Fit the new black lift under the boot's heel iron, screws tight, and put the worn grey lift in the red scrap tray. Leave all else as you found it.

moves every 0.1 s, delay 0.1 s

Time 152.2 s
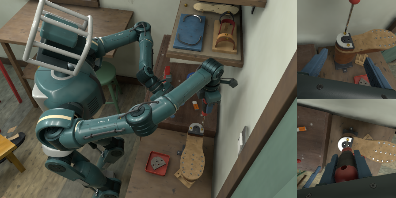C549 R560705414508600502530499405032e495667372 L535728430568557454444500417077e494693530

R499500501498439501500
R499499501498439501500
R499500500498440501500
R499500500498439501500
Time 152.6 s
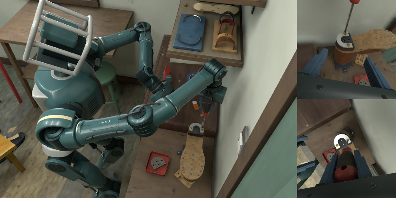C549 R560705414505600505593497464032e496669373 L535728430568557454444500417077e494693530

R499500500498439501500
R499499500498439501500
R499500500498439501500
R499500499498439501500
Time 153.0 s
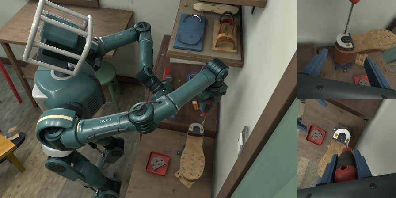C549 R559705414500600503587499550032e496671377 L535728430568557454444500417077e494693530

R499500499498439501500
R500499499498439501500
R500500499498444501500
R500500500499464500500
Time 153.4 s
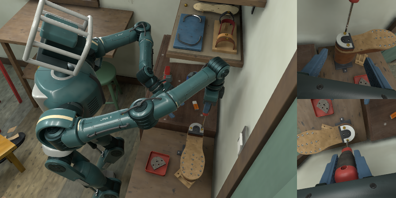C549 R559705414497600499517502598032e496671382 L535728430568557454444500417077e494693530

R500500500500486500500
hold
R500500500500500500500
hold
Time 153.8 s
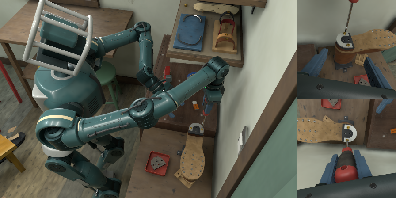C549 R559705414498600498495502600032e496672382 L535728430568557454444500417077e494693530

R501504500500499500500
R501508500500503500500
R501507500501524499500
R500503501502547499500
